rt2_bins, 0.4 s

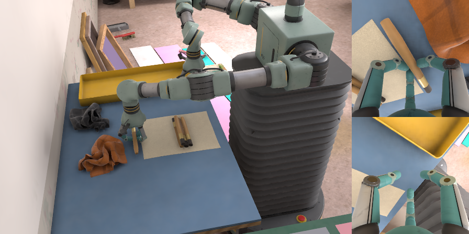R 366 -160 76, 0 0 -100, -100 0 0, 48, tips 0 -32 147, 28 16 146, -28 16 147. L 649 72 14, 0 0 -100, 100 5 0, 14, tips 0 22 132, 8 -6 132, -11 -7 131. Base. Camera 619 1151 961, -10 -78 -62, -98 16 -5

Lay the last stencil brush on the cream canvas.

0 128 128 128 128 128 128 168 128 128 128 128 128 128 128 128 128 128 128 137 128 128 128 255 128 128 128 128 128 128 128 128 128 128 128 128
